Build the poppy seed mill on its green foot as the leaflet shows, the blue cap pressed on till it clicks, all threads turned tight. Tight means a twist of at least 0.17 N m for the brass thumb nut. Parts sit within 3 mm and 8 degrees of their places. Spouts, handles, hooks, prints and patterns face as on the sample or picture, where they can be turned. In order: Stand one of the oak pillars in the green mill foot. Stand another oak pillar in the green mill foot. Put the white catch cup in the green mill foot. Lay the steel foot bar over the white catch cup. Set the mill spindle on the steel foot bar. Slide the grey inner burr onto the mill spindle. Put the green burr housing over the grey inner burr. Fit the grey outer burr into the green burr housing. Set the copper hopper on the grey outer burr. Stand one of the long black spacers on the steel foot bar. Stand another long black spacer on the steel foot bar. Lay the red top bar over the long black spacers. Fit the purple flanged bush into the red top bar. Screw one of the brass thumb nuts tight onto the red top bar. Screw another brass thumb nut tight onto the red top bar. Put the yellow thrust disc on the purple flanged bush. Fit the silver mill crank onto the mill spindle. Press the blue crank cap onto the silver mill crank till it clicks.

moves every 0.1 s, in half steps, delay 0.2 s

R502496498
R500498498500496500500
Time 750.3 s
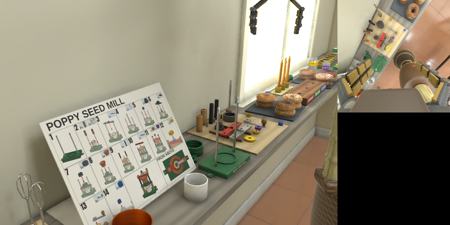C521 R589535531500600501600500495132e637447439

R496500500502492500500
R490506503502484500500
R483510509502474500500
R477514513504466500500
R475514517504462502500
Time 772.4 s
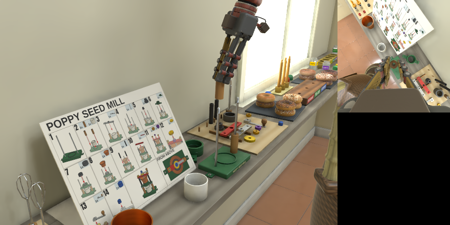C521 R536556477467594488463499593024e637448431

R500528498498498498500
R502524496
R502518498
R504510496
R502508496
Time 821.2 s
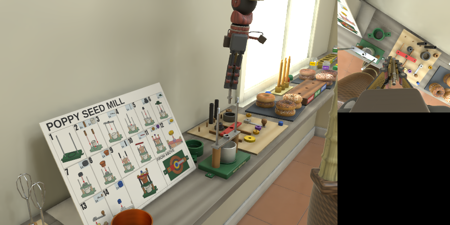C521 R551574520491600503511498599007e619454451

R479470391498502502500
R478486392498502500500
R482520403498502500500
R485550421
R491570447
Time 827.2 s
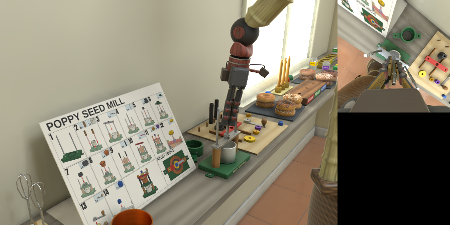C521 R545596490489599502502498600015e616456444

hold
hold
R502488498
R502476498
R502450498
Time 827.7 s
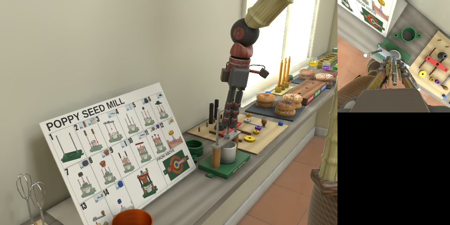C521 R545596489489599502502498600017e616456443

R502422498
R500398498
R500388498
R500386502500502500523
R502392508500508498500
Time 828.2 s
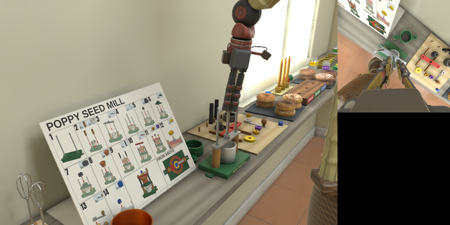C521 R545574489488599503502498600017e626451437

R503408522500522498500
R504434540498538498500
R504468560498554498500
R506506572498566496500
R507540575498570496500
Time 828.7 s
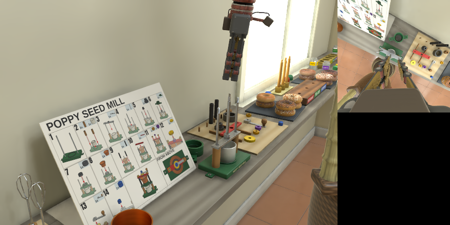C521 R546558499491599505532498595038e630449435

R507564575498572496500
R507576575498572498500
R509580575498572498500
R509580577500572498500
R509582575500570500500
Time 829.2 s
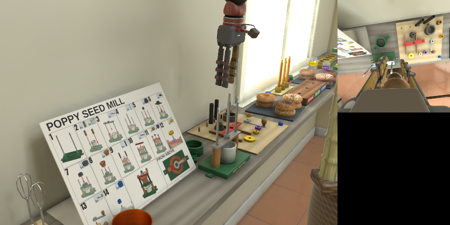C521 R547573517497600505578499563040e617454449

R507582575498570500500
R507582575498572500500
R507582575498572500500
R507582575500572502500
R507580575500570502500
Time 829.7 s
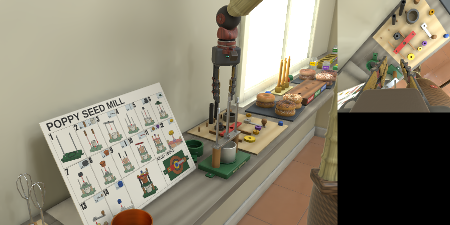C521 R548596539501600502600499499040e605466469

R508580573500570502500
R506578566500562502500
R505570552500550502500
R504550532500532502500
R503522512502516502500
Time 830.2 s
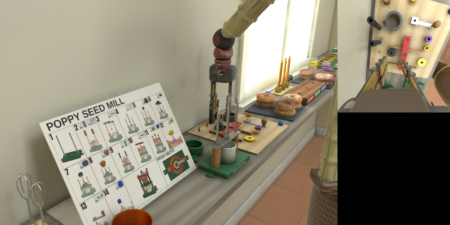C521 R550615555501600500588499452040e598481487

hold
hold
hold
R500506500
R500514502
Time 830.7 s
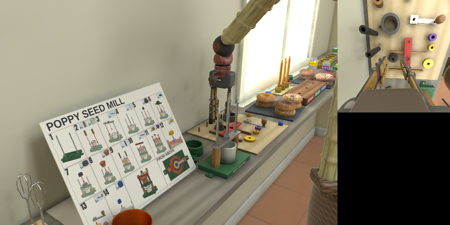C521 R550618556500600501584500446040e597483488

R502524500500498500500
R502530500
R504528498
R502520498502500500478
R502510498
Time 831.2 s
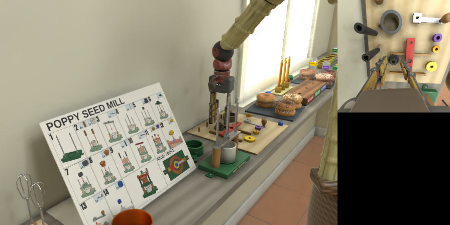C521 R550625557500600500584500446040e596486491

R502506496
hold
hold
hold
hold
